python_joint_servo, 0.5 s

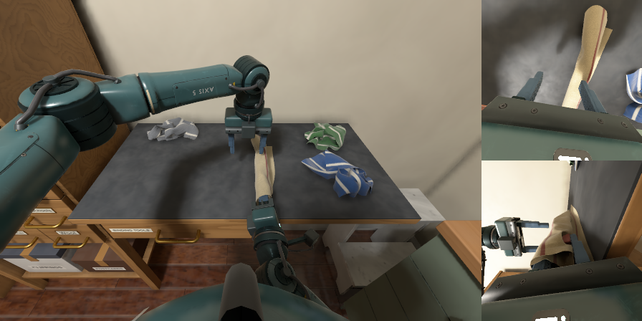R joints -3 14 -49 120 -68 -55 140, 437 -61 898, 100 0 -1, -1 -29 -96, 35. L joints 94 5 -93 66 -91 87 -119, 545 -17 946, 11 1 -99, 0 -100 -1, 70. Torso joints 356. Base. Head 0 42. Camera 113 0 1291, 74 0 -67, 0 -100 0
right.servo_j([-0.047, 0.242, -0.854, 2.103, -1.195, -0.960, 2.450])
right.gripper.move(0.035)
left.servo_j([1.648, 0.082, -1.623, 1.152, -1.582, 1.516, -2.075])
left.gripper.move(0.070)
torso.move(0.356)
base.move(0.000, 0.000, 0.000)
head.move(0.001, 0.735)

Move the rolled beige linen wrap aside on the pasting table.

right.servo_j([-0.066, 0.246, -0.831, 2.106, -1.204, -0.930, 2.743])
right.gripper.move(0.025)
left.servo_j([1.641, 0.002, -1.620, 1.111, -1.572, 1.526, -2.036])
